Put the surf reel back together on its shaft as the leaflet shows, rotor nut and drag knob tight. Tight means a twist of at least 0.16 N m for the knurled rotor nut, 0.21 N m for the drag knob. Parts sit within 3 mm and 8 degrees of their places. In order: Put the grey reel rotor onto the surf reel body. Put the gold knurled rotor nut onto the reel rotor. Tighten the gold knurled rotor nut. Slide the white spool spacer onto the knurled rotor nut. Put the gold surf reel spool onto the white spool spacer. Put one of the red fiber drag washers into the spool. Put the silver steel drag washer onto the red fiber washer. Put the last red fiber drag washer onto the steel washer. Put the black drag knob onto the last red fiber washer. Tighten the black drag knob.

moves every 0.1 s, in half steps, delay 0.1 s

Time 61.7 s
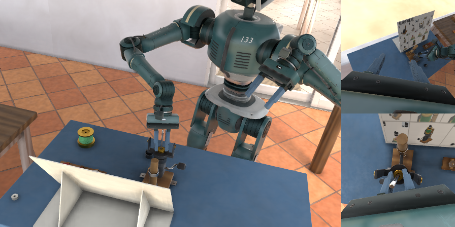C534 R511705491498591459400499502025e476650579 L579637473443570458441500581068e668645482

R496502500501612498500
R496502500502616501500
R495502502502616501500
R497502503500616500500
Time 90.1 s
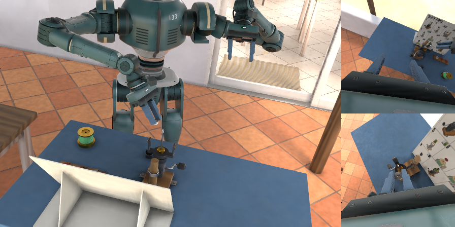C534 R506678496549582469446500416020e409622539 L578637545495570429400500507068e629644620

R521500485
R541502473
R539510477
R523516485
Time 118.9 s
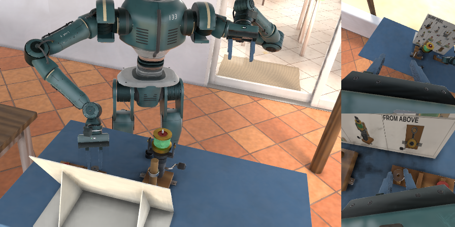C534 R453730489512582444402500480029e390649553 L578637545495570429400500507068e629644620

R559422508500488500500e510472487
R571426511500486500500e521474478
R575430510500486500500e527474474
R577430511500484500500e533470472
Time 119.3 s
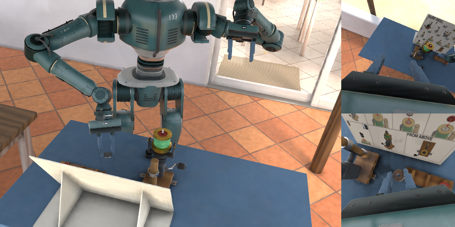C534 R466714491517582445404500471029e392643550 L578637545495570429400500507068e629644620

R575432510500484500500
R573432511500486500500
R575430512501486498500
R575430510501484498500
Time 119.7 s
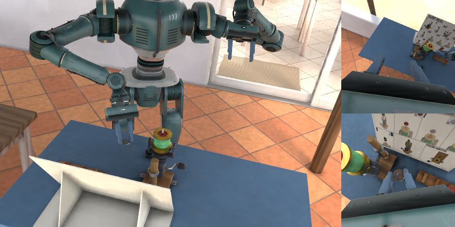C534 R482699494522582447408500461029e399637544 L578637545496570429400500507068e629644620

R575430510500484500500e544464476
R575430512500486500500e547460478
R575430512500486500500e549462480
R571440511500486500500
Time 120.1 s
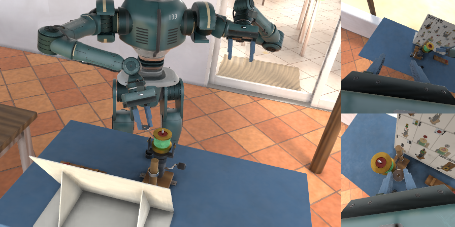C534 R498684496528582450413500451029e408630539 L578637545496570429400500507068e629644620

R553468502500490500500
R532502495500494500500
R515512495
hold
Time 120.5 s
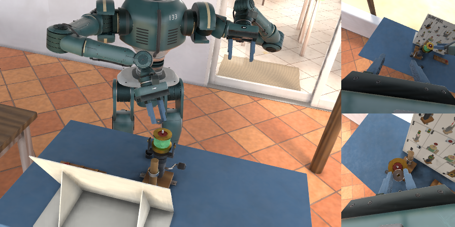C534 R508679497531582453416500445029e417626536 L578637545495570429400500507068e629644620

hold
hold
R512500481
R522504466
R520510471
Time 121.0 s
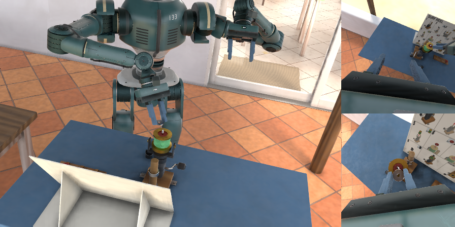C534 R509679495532582452416500445029e419627535 L578637545495570429400500507068e629644620

R510514485
R502510494
hold
R500500500
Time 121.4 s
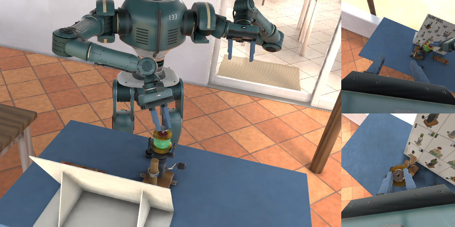C534 R512681491531582452416500445029e422629534 L578637545496570429400500507068e629644620

hold
hold
R500504500
R500508500
R500510500
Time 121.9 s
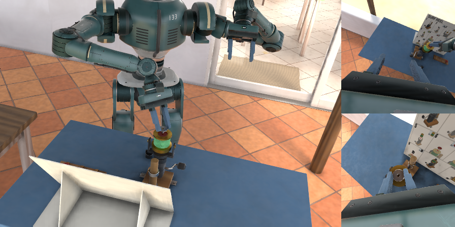C534 R512682491531582452416500445029e422629534 L578637545495570429400500507068e629644620

R500510500
R500512500
R500512500
R500510500
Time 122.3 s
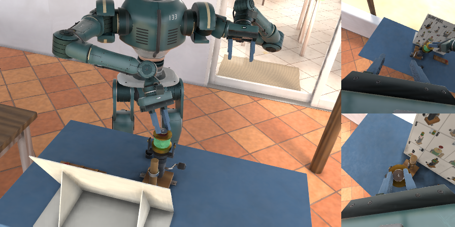C534 R512684491531582452416500445029e422630534 L578637545495570429400500507068e629644620

R502510501
hold
hold
hold
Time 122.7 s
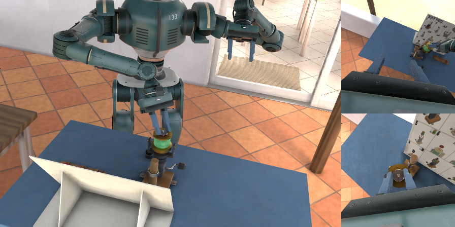C534 R512685491531582452416500445029e423631534 L578637545495570429400500507068e629644620

R500504500501500498513
hold
hold
hold
hold
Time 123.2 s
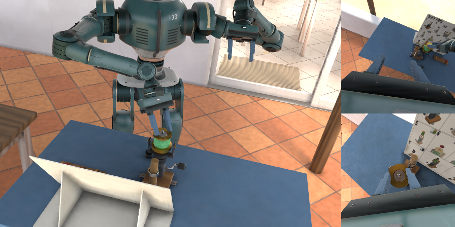C534 R513685491532582452416500445042e422631534 L578637545495570429400500507068e629644620

hold
R497478501502500501510
R488456502502502501500e490470505
R455472510500510500500
R418508522500520500500
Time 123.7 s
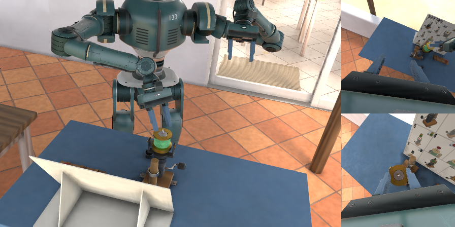C534 R510680491531582452416501446042e421628534 L579637545495570429400500507068e629644620

R400532525500526500500
R399540523499526502500
R403546518499526502500e432516531
R401548511500526500500e435516535
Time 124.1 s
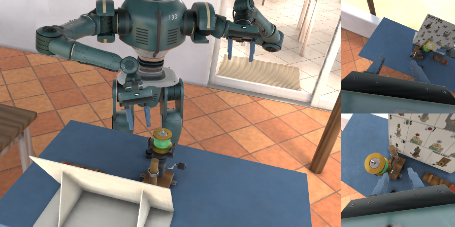C534 R489687496522582447407500463052e407630540 L578637545495570429400500507068e629644620

R402552504502526501500e441522535
R401554500502526501500e447524537
R402554498500526500500e450520539
R403552496499526502500
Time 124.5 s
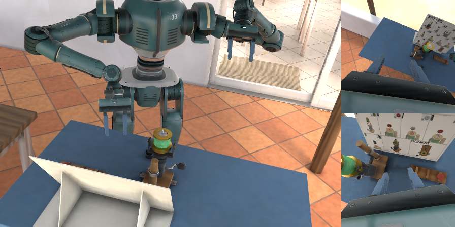C534 R468698497511582444402501482052e394635548 L578637545495570429400500507068e629644620

R404554499501526503500
R402556498502526501500
R402554498500526500500
R404554499500526500500
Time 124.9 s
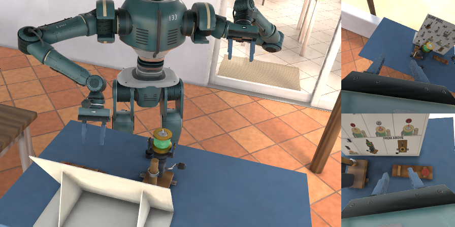C534 R447710497500582443400501501052e384639556 L578637545495570429400500507068e629644620

R404554499499524502500e474506533
R406552498499524502500
R423542498500520500500
R444530500500514500500
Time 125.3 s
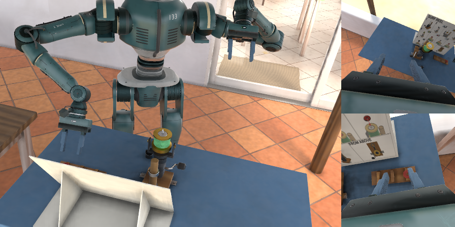C534 R427721496489582444402500519052e378641564 L578637545495570429400500507068e629644620

R470514499500508500500
R491504501
hold
hold
R504536500
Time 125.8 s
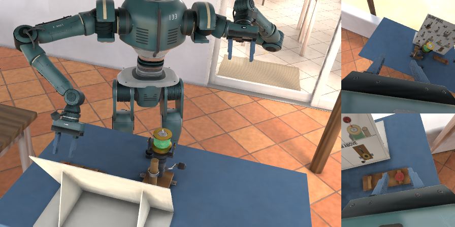C534 R421724496487582444403500524052e376642566 L578637545495570429400500507068e629644620

R506568500499500502500
R504568501
R502548501
R501524503
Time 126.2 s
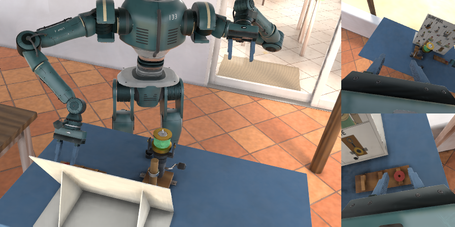C534 R422735496486582444403500524052e380647563 L578637545495571429400500507068e629644620

hold
R500500500
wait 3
R500500500500500500460
R500500500500500500460
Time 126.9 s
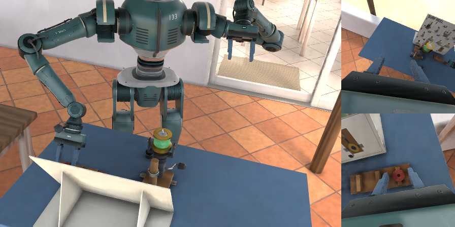C534 R422738496486582444403500524052e380649562 L578637545495570429400500507068e629644620

R500500500500500500460
R500500500500500500460
R500500500500500500467
hold
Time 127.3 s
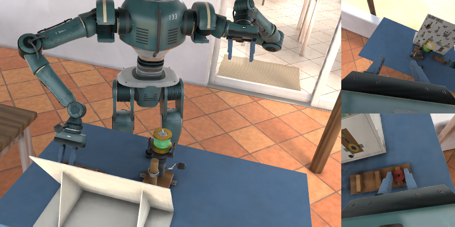C534 R422738496486582444403500524032e380649562 L578637545495570429400500507068e629644620

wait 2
R500474500e495484502
R504448500e489472506
R528432500500492500500
R552430499500486500500
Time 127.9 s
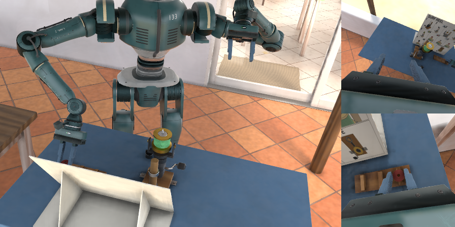C534 R422732496486582444403500524031e379645563 L578637545496570429400500507068e629644620

R574436499500480500500
R586444499502476501500
R590446501500476500500e526484467
R590446501500476500500
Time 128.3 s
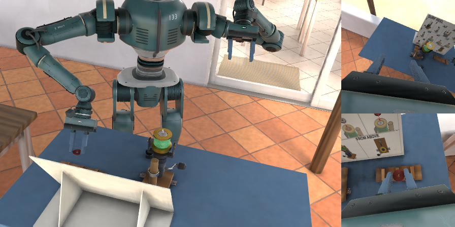C534 R437718496494582443401499510031e381642561 L578637545496570429400500507068e629644620

R588448500500476500500
R588448500501474498500
R588446500501474498500
R590446501500476500500e541476462
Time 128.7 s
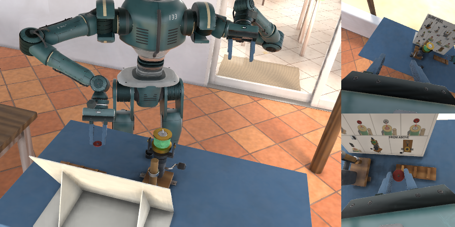C534 R456707497504582443400500492031e387639553 L578637545496570429400500507068e629644620

R590446501500476500500e548472461
R588448500500476500500e545474466
R589448503501476498500e549476468
R589446503501476498500e553474469
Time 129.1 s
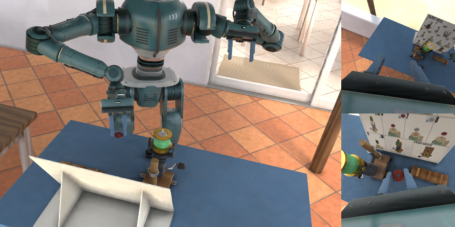C534 R475695497515582445404499474031e397633545 L578637545495570429400500507068e629644620

R589446503500474500500
R589446503500474500500
R587446502501476498500
R584452501501476498500
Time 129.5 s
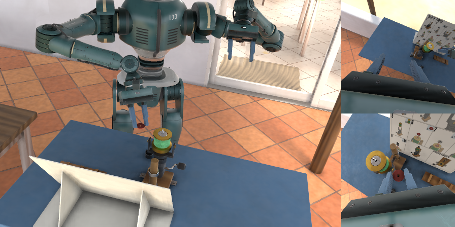C534 R495684498525582449410499456031e408628539 L578637545496570429400500507068e629644620

R562480496498484499500
R537508493498492499500e530500490
R516514493
R503506497
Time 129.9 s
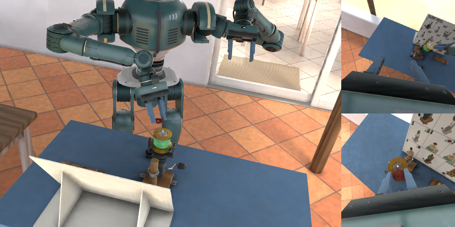C534 R508679497531582452416499446031e418626536 L579637545495570429400500507068e629644620

hold
hold
R509502482
R519504467
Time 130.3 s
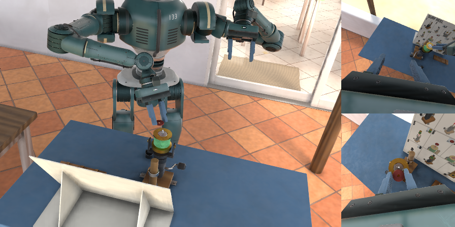C534 R509679497531582452416500445031e418626535 L578637545495570429400500507068e629644620

R519508473
R510512485
R503508493
hold
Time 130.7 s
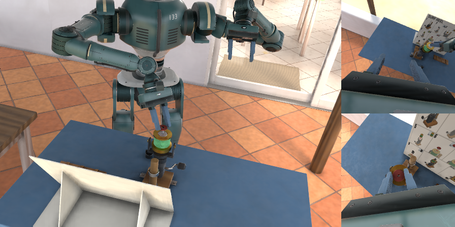C534 R512681491531582452416500445031e422628534 L579637545495570429400500507068e629644620

hold
hold
R500504500
R500508500
R500510500
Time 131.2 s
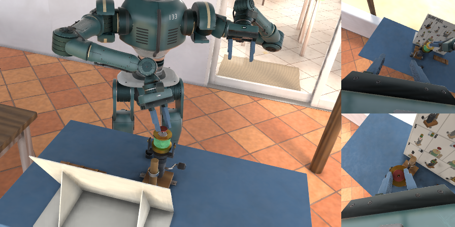C534 R512682491531582452416500445031e422628534 L578637545495570429400500507068e629644620

R500510500
R500510500
R500508500
R500508500
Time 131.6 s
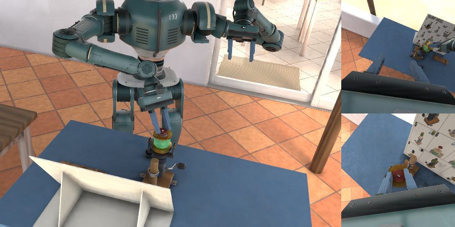C534 R512684491531582452416500445031e422629534 L578637545495570429400500507068e629644620

R500510500
R499508502
hold
hold
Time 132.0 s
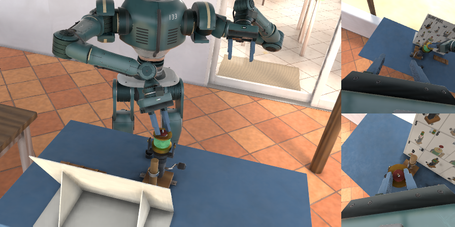C534 R512685491531582451416500445031e423630534 L578637545495570429400500507068e629644620

R500504500502500501511
hold
hold
hold
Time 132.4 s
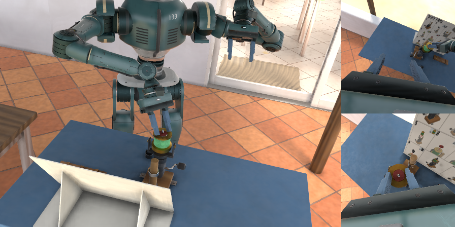C534 R512685491531582452416500445041e423630534 L578637546495570429400500507068e629644620

hold
hold
R499480504500500500510
R496460511
R487480538e483482506
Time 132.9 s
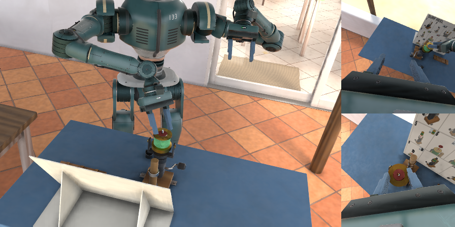C534 R512683491531582452416500445051e422629534 L578637545495570429400500507068e629644620

R480522567e474502507
R476552577e472522506
R476566572e479530505
R481580559502498501500
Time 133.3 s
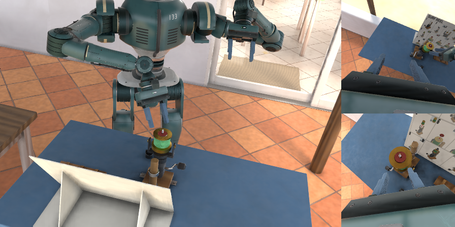C534 R508688505531582452416500445052e417630535 L578637545495570429400500507068e629644620

R485588550
R486592542
R487592540e500554504
R488592541e504556506
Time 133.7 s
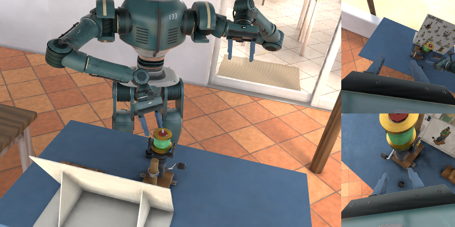C534 R504707515532582452417500445052e415640536 L578637545495570429400500507068e629643621

R489590539e503556508
R490572531
R491552522
R495528513
